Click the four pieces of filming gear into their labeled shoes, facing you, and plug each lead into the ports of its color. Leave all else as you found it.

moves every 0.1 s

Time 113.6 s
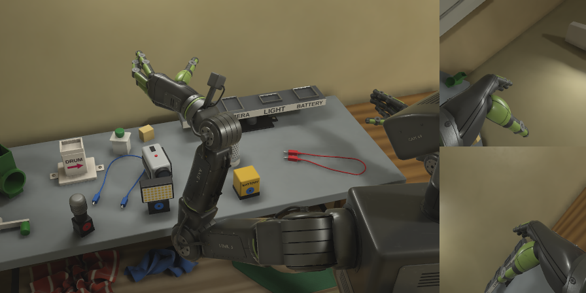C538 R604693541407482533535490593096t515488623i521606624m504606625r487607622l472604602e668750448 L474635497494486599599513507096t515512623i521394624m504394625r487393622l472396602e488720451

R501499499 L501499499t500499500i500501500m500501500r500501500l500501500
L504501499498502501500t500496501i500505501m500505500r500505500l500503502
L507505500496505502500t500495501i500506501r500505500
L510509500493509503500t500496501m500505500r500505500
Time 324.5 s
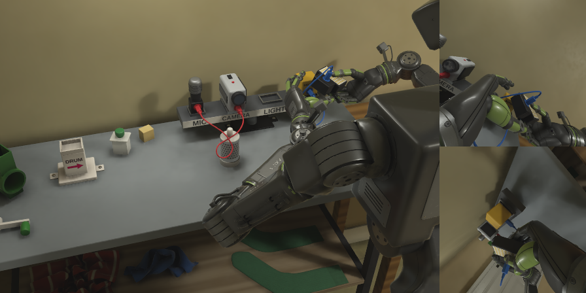C538 R581692574409468475465593510022t516527624i521564625m504564625r487564621l472561609e674698519 L567688556565507576571530436092t515507624i524399626m506400625r490460566l479461560e506706448

L485492482e493500478
L484489479e492498476
L483488478e490496476
L483488478
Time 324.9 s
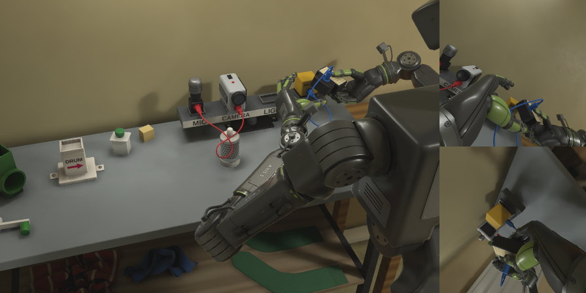C538 R581692574409468475465593510022t516527624i521564625m504564625r487564621l472561609e674698519 L559684547565507576571530436092t515507624i524399626m506400625r490460566l479461560e502706438

L484488480
L485489482
L490492486e493493484
L496496493
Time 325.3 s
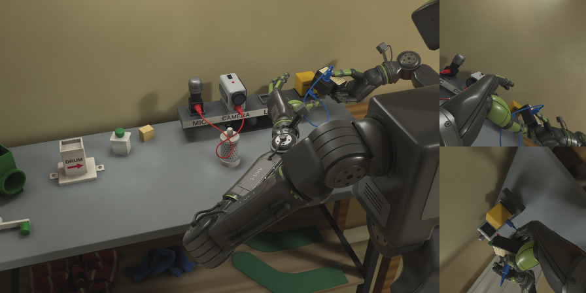C538 R581692574409468475465593510022t516527624i521564625m504564625r487564621l472561609e674698519 L554681541565507576571530436092t515507624i524399626m506400625r490460566l479461560e497701430

hold
hold
hold
hold
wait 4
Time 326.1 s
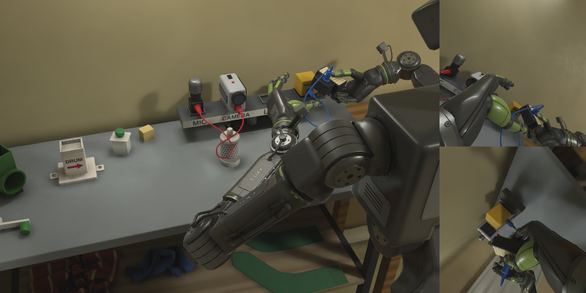C538 R581692574409468475465593510022t516527624i521564625m504564625r487564621l472561609e674698519 L554681541565507576571530436092t515507624i524399626m506400625r490460566l479461560e497701429

L491494498496500500500
R500498499501500500500t498527490r501496499 L480488497492500500500
R497493500505499499500 L469482496489500501500
R493488500509497497500 L463478495487500501500
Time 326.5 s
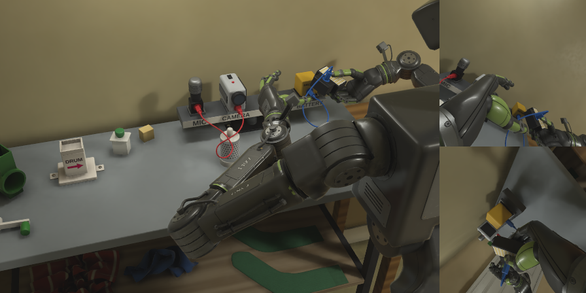C538 R580691574409469473465593513022t515527624i521564625m504564625r488564622l472561609e673698519 L546677540565515575571523434092t515507624i524399626m506400625r490460566l479461560e488689429

R489483499513496495500 L460476495485500501500
R487481499516496494500 L459477495484499501500
R486481500518495494500 L460478495484499500500
R486483500517495494500 L462479495485499500500
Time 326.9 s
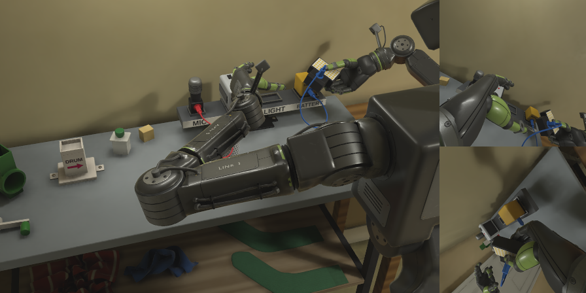C538 R575685574409482464471591529022t515527624i521564625m504564625r488564622l472561609e670692525 L530670538564531571571510431092t515507624i524399626m506400625r490460566l479461560e476661423

R486487501517495494500 L470482496488500500500
R486488502518495493500 L478486496491500500500
R486490503517495493500 L489492498
R486491504517495494500
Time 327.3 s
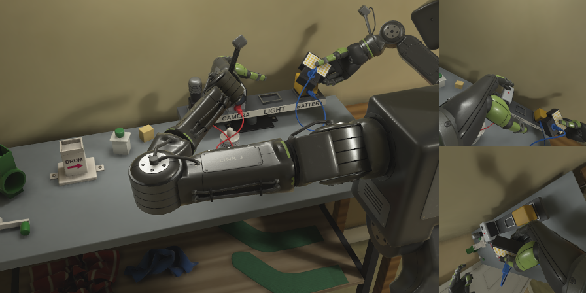C538 R568681574412505453477582552022t515527624i521564625m504564625r488564622l472561609e665685530 L517664537564542565572499430092t515507624i524399626m506400625r490460566l479461560e476651418

R486492504517495494500 L502499499
R486493504518496494500
R486495504518496494500
R486496505518495494500
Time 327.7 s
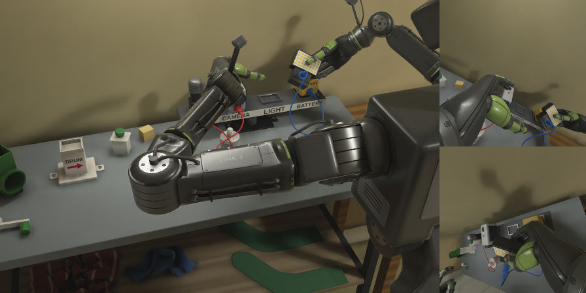C538 R561679576416526452480568571022t515527624i521564625m504564625r488564622l472561609e660679533 L518664537564541565572499430092t515507624i524399626m506400625r490460566l479461560e476651418

R485497504517495493500
R485498504517495493500
R485498505518495494500
R486497505518495494500
